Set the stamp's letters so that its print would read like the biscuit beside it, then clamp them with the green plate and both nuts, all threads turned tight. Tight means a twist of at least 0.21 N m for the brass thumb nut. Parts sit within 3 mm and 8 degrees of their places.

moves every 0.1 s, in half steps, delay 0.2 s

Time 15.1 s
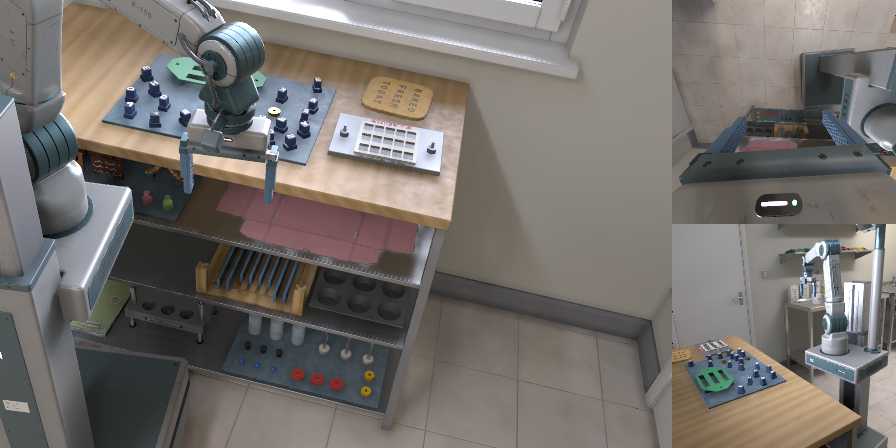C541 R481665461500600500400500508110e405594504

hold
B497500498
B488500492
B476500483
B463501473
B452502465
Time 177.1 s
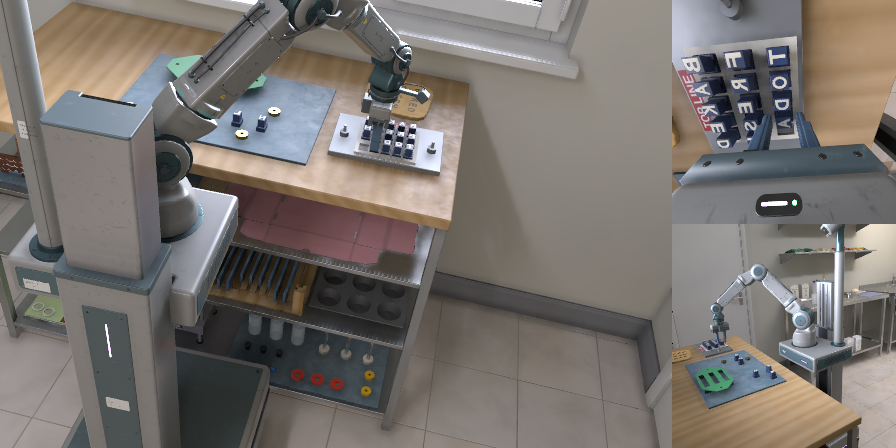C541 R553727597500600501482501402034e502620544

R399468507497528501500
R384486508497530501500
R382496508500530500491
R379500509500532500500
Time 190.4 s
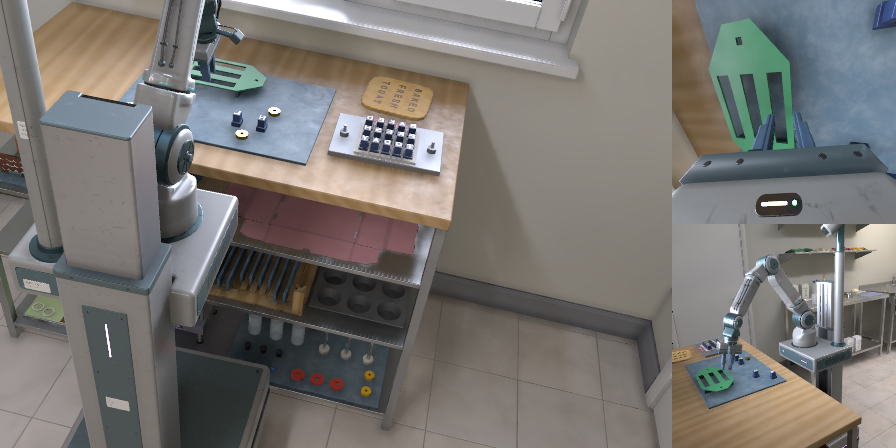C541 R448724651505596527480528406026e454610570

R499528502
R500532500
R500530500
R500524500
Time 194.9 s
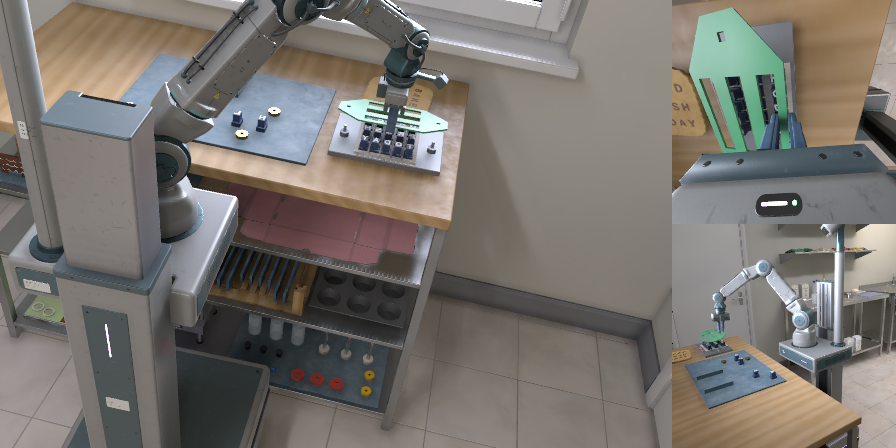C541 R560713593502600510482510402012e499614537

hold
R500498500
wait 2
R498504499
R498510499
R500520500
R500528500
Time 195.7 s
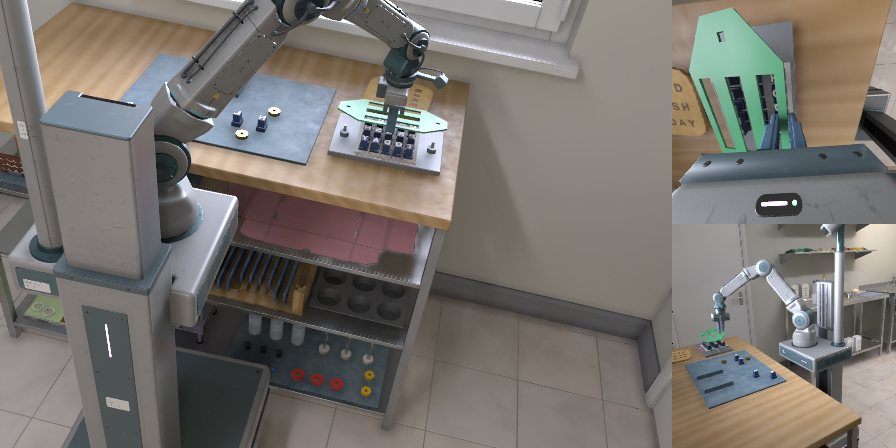C541 R559714593502600510482510402012e499614537

R500530500
R498524499
R497518501
R499512502
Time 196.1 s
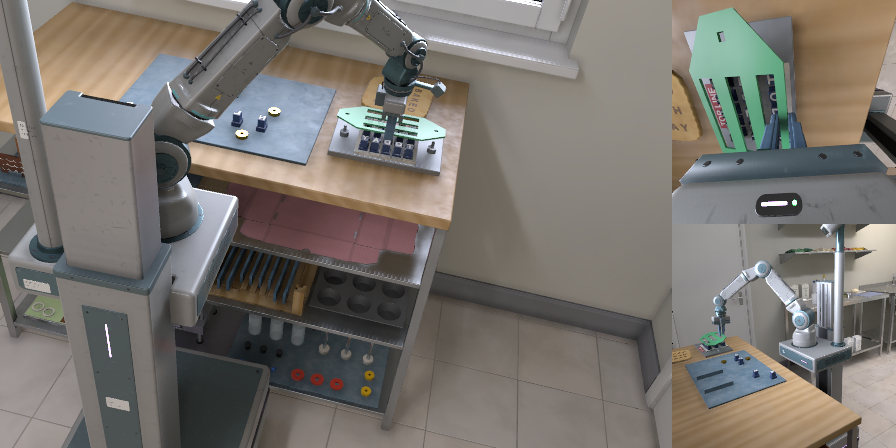C541 R560719593502600510482510402012e500616538

R500508500
R499504496
R499504496
R499506497
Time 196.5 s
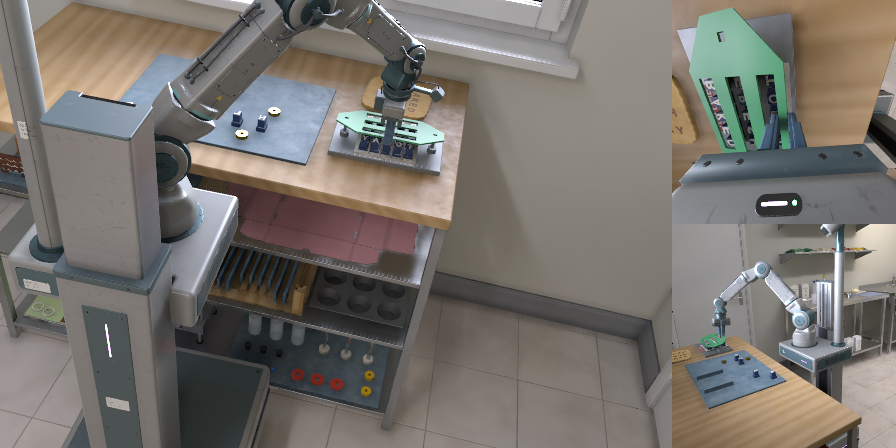C541 R559722593502600510482510402012e502617538

R500510500
R499512502
R499510502
R500506500
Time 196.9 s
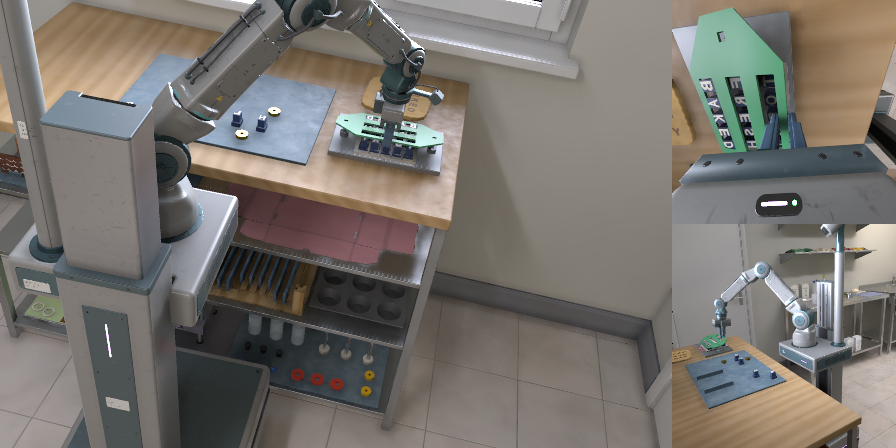C541 R559723592502600510482510402012e502617538

R500502500
hold
hold
hold
R500500500507500498509
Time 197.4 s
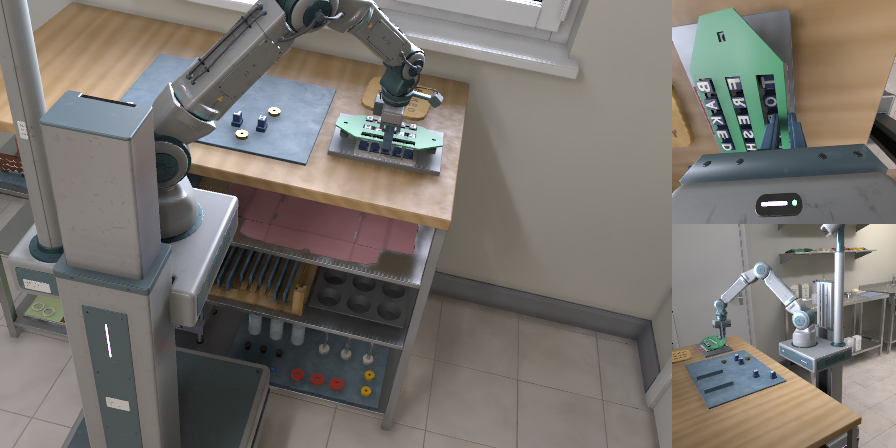C541 R559725592502600510482510402012e503618538

R499502502516500497500
R499502502521500494500
R500502500523500495509
R499502502529500495500
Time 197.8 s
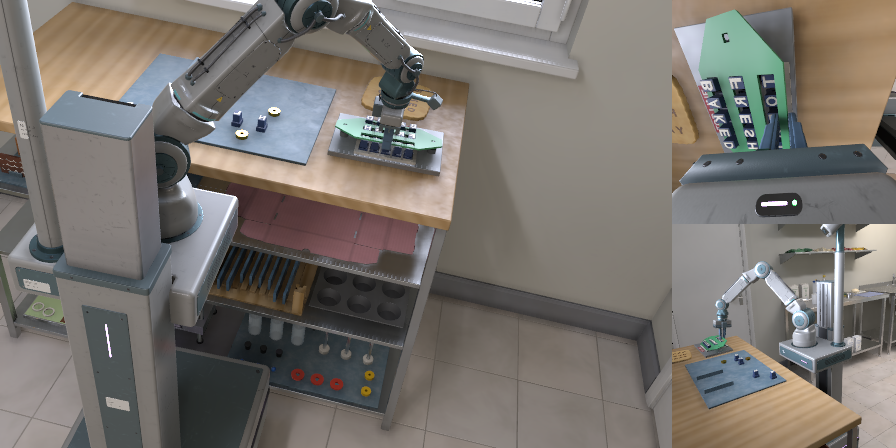C541 R559725593503599516482516403012e503617536

R499502502537500495500
R499502502542500493500
R500504500542500493500
R498504499540500492500e538540384
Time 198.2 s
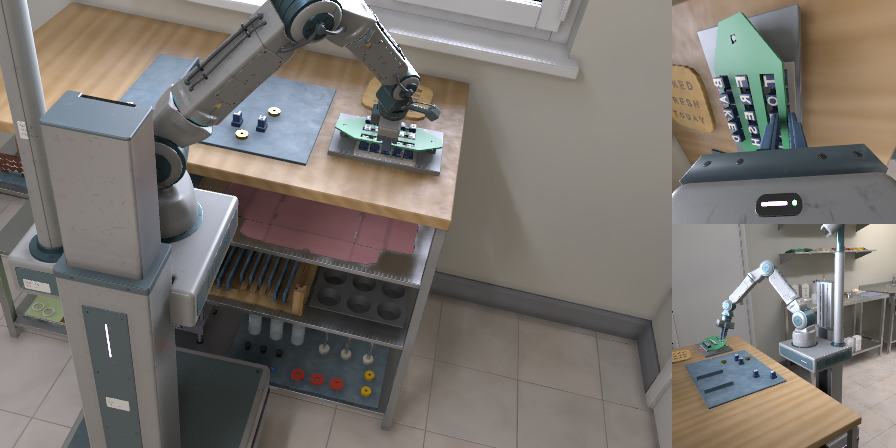C541 R559725593507593537484538409012e504617526

R500504500538500493500
R501502503529498495497
R502502507520498498510e524544440
R501502511509500499503
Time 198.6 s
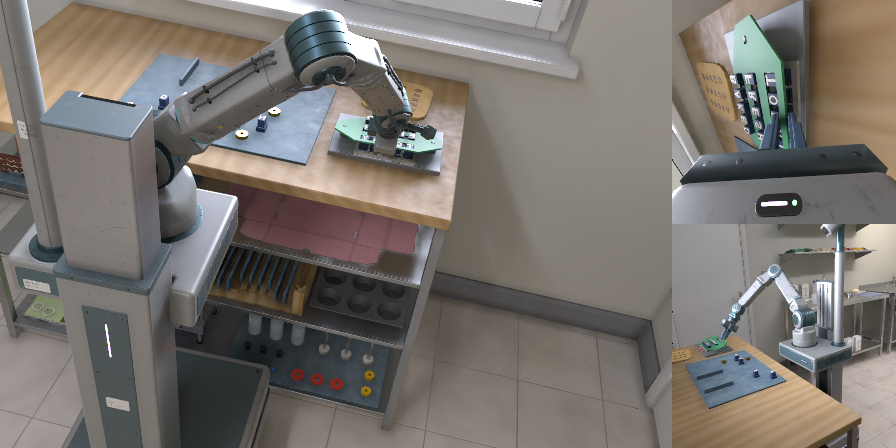C541 R559726593512578561486562423012e511624504

R501504511503500499497e511516491
R500502513500500500500e508508501
R501504511500500500507e506506502
Re503504505
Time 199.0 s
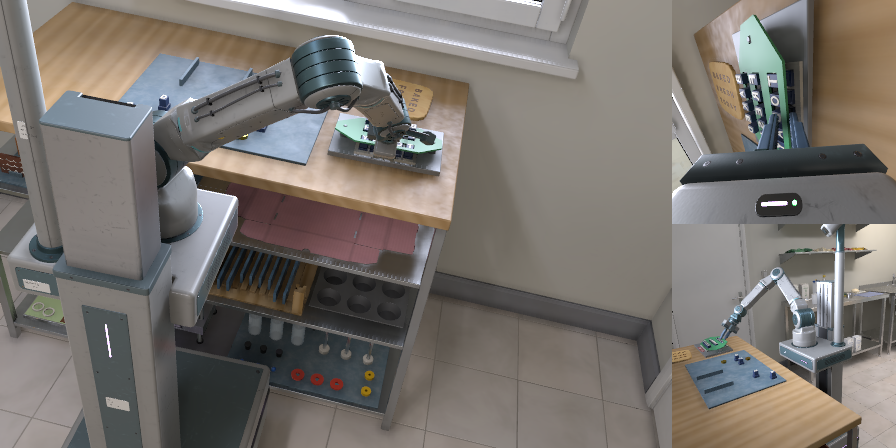C541 R560726594513574566487567427018e514629496

R501504503500500500505
R499504502
R498504499500500500504
R497502495
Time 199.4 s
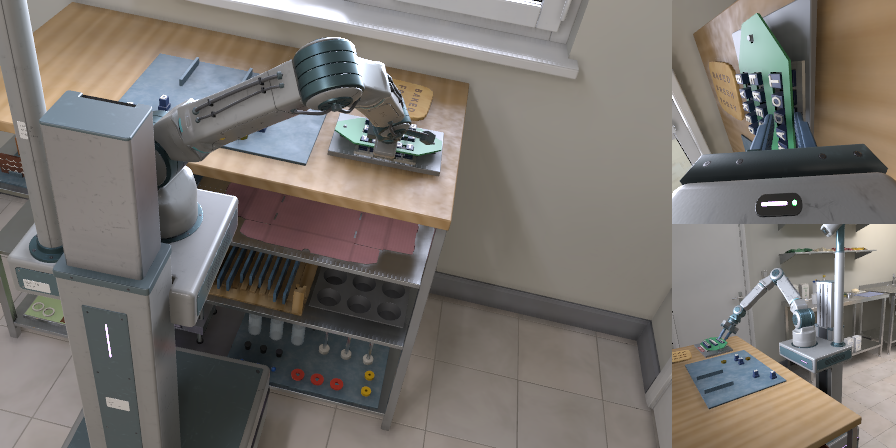C541 R560727595513574566487567427028e515630497

R498502493
R499502491
R499500491
R498490487
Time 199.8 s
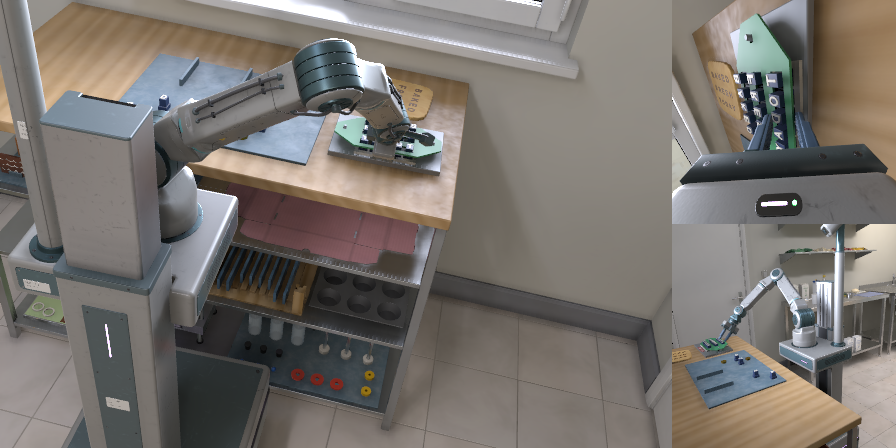C541 R559727594513574566487567427032e515631496

R497484484
R497488489
hold
hold
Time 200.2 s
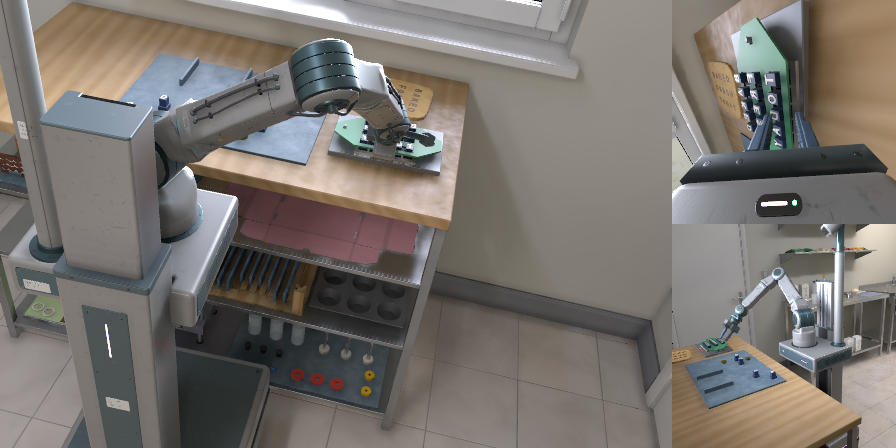C541 R559725591513574566487567427032e513630494

R500488500
R498476499
R498458499497500501500
R497450503491500503500
R487458513480500504500
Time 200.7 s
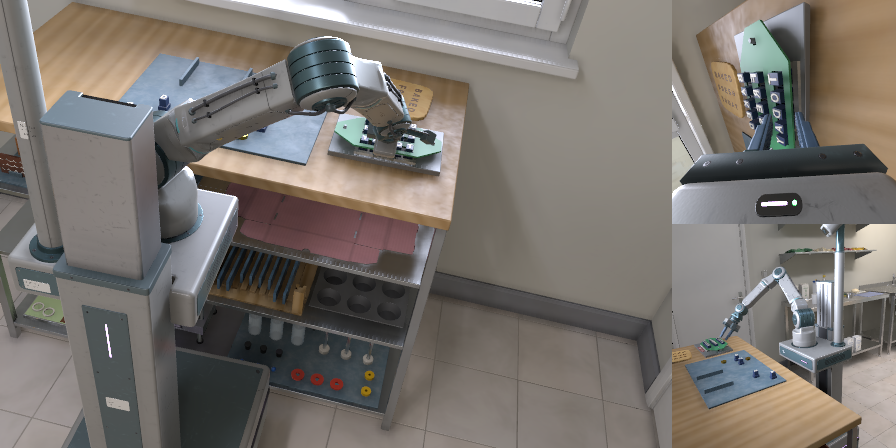C541 R559723591513574566487567427032e512628493

R475478525467498506500e463440595
R466496533460498508500
R465502537460500508500
R463508536460500508500
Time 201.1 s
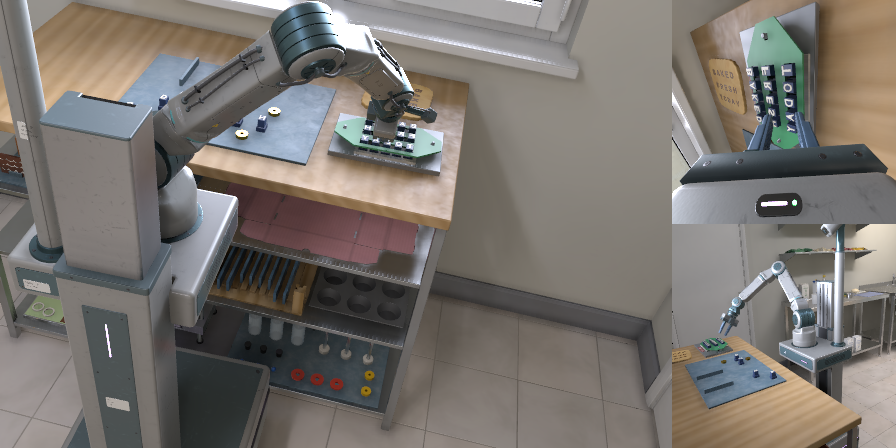C541 R556715593510583556485556419032e505618504

R464512534460500506500
R466520533460500506500
R467524531460500506500
R472526527464500507500
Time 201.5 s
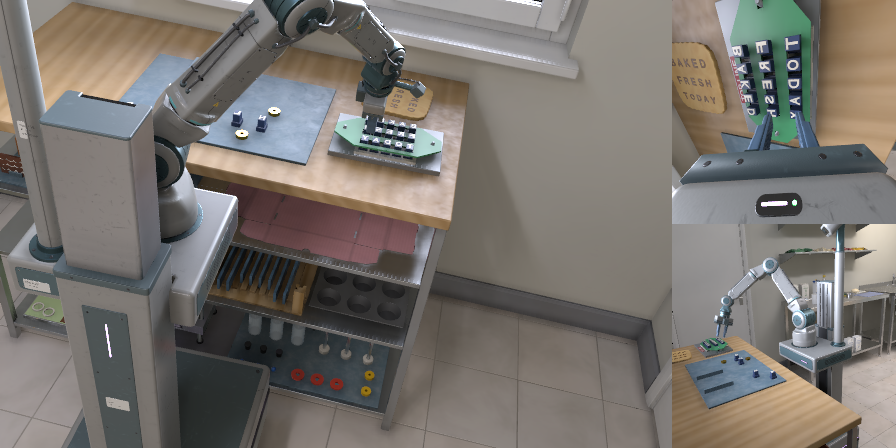C541 R550716600505594534483534407032e500613526

R477522520471500505500
R486518512480500504500
R491512508487500502500
R497516503
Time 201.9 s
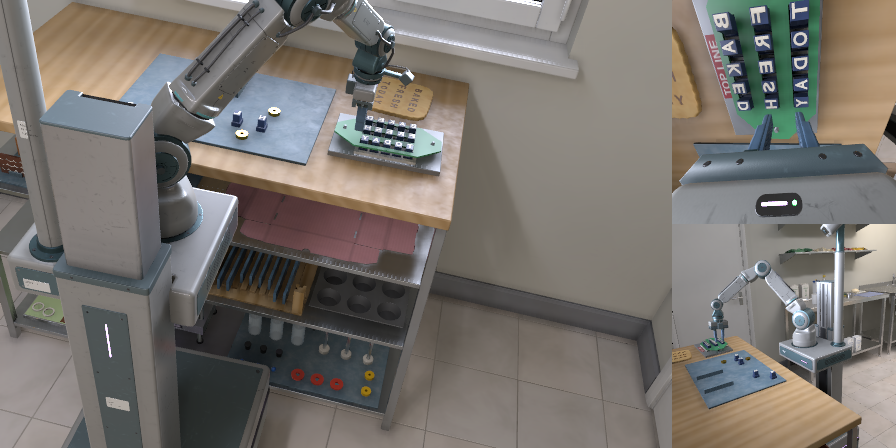C541 R543722606501600506482506402032e500617541

R497520501
R498520499
R498518499
R500512500
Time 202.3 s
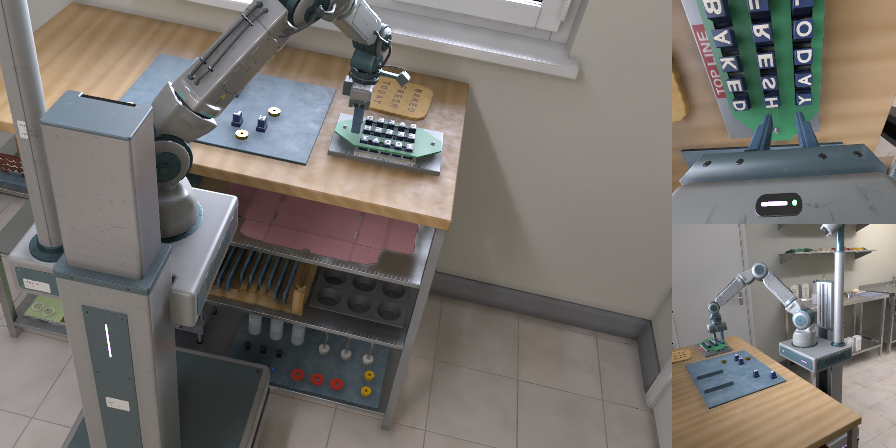C541 R542725607500600500482500402032e501619545

R500508500
R500506500
R500506500
R500506500
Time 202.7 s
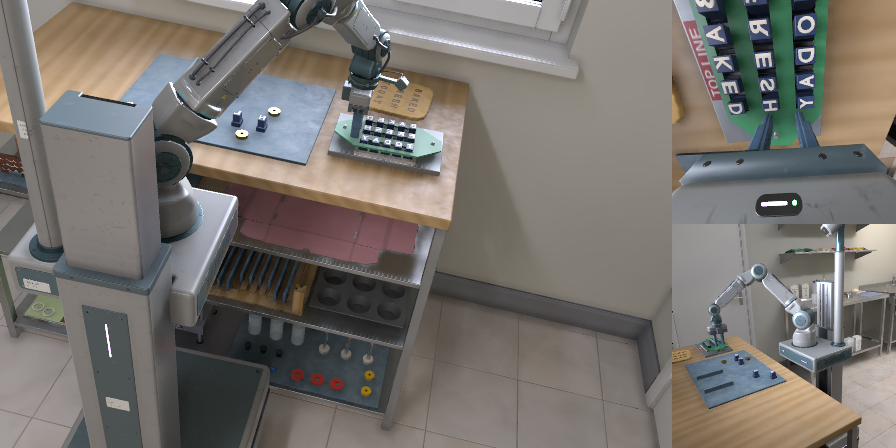C541 R542728607500600500482500402032e502620546

R500506500
hold
R500504500
hold
